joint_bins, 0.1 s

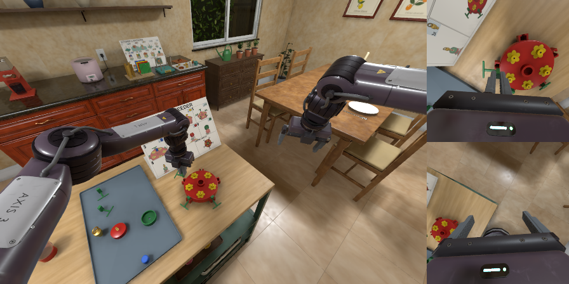R joints 134 53 -132 100 -73 8 155, 549 -342 282, 27 -11 -96, -39 -92 -1, 110. L joints 90 9 -113 52 -72 14 -65, 607 99 92, -1 0 -100, -34 -94 0, 8. Torso joints 780. Base. Camera 142 -9 679, 75 -5 -66, -7 -100 0

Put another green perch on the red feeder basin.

128 128 128 128 128 128 128 255 128 128 128 127 128 128 128 13 128 128 128 128
